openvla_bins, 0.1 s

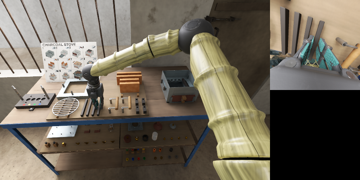R -220 90 799, 0 77 64, 100 -4 4, 19. Base. Head -9 39. Camera 618, 0 -77 -64

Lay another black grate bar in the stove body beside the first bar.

128 128 128 128 128 128 0 128 128 128 128 128
